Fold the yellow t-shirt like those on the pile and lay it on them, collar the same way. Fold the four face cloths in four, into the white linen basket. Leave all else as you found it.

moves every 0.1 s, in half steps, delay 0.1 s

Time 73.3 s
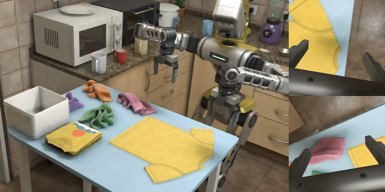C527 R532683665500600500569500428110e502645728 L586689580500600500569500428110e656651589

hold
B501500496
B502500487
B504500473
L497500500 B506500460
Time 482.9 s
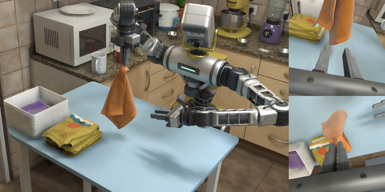C527 R484639596500600501579500438004e477611663 L516683578417524550551500586026e633662555

hold
hold
hold
hold
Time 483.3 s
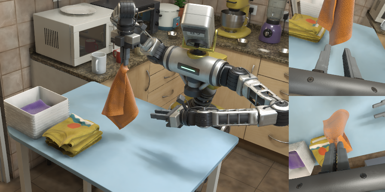C527 R484639596500600501579500438004e477611663 L516683578417524550551500586026e633662555

hold
hold
hold
hold
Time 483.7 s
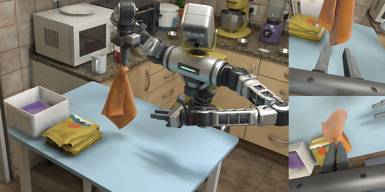C527 R484639596500600501579500438004e477611663 L516683578417524550551500586026e633662555

hold
hold
hold
hold
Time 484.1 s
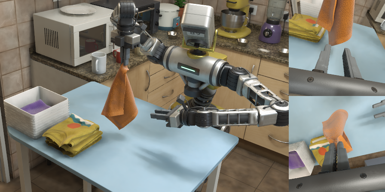C527 R484639596500600501579500438004e477611663 L516683578417524550551500586026e633662555

hold
hold
hold
hold
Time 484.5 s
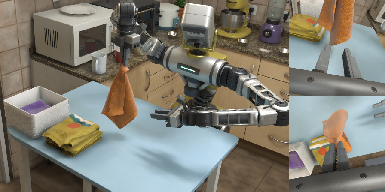C527 R484639596500600501579500438004e477611663 L516683578417524550551500586026e633662555

hold
hold
hold
hold
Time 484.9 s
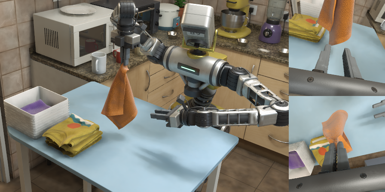C527 R484639596500600501579500438004e477611663 L516683578417524550551500586026e633662555

hold
hold
hold
hold
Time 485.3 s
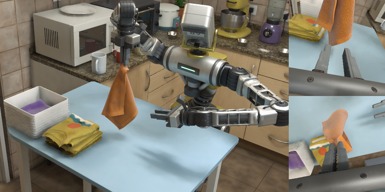C527 R484639596500600501579500438004e477611663 L516683578417524550551500586026e633662555

hold
hold
hold
hold
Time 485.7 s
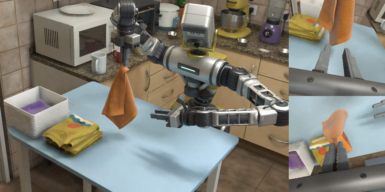C527 R484639596500600501579500438004e477611663 L516683578417524550551500586026e633662555

hold
hold
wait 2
R500500500500508500500
R500500500500516500500
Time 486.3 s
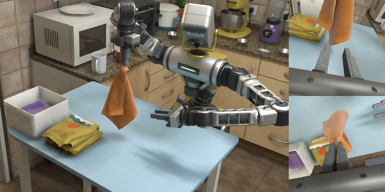C527 R484639596500600501579500438004e477611663 L516683578417524550551500586026e633662555

R502500501500526500500 L499498502
R502500501500534500500
R500498500500536500500 L496498502500498500500
R500498500500536500500
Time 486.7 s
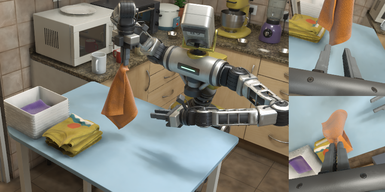C527 R485639596500600501566500425004e478610663 L516683578417524550551500586026e633662555

R500498500499538502500e508488506
R500498500499538502500 L497498500
R502498501500538500500 L496498502500498500500
R500500500500538500500
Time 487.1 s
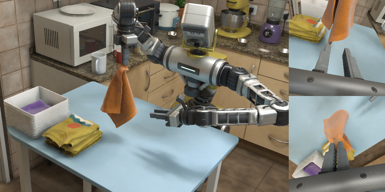C527 R485639596500600500544500410004e479609664 L515683578416524549550500586026e633662555

R500500500500538500500 L497500500
R502500501500536500500 L497498500
R500500500500536500500 L496498502500498500500
R500500500500538500500 L496498502
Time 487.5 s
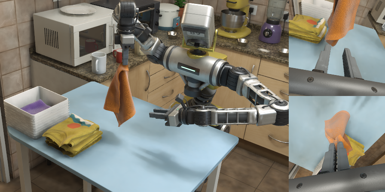C527 R485639597500600500518500402004e480608664 L514683578416524548550500587026e632662555

R500500500500538500500e509490505
R500500500500536500500 L497498500500498500500
R502498501499536502500 L497498500
R502500501500538500500 L496500502500498500500
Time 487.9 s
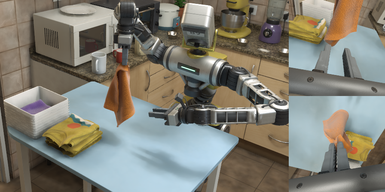C527 R485639597500600500491500400004e481606665 L514682578415524547549500587026e632661555

R500500500500538500500 L496500502
R498500499500538500500 L496498502500498500500
R500498500500536500500 L496498502
R502498501500536500500 L496500502500498500500
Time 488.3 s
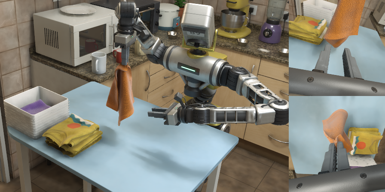C527 R485639597500600500464500407004e482605665 L513682579415524546547500588026e632661554

R500500500500536500500 L494500501500498500500
R500502500500538500500e513492503 L494498501500498500500
R500500500500538500500 L494498501500498500500
R500498500500536500500 L495498503
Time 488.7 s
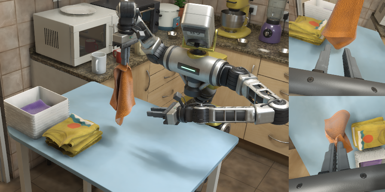C527 R485639597500600500440500420004e484604666 L512682579414524545546500589026e631661554

R500500500500536500500 L495498503500498500500
R500500500500538500500 L496498502
R500500500500538500500 L494498501500498500500
R500500500500536500500 L494500501
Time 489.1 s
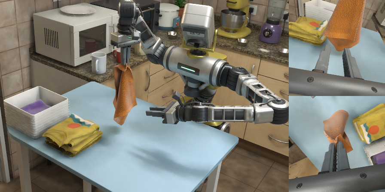C527 R485639597500600500421500439004e485603666 L511681580413524544545500589026e630660554

R500500500500536500500 L494500501500498500500
R502500501500538500500 L494500501500496500500
R502500501500538500500 L496498502
R500500500500536500500 L496498502
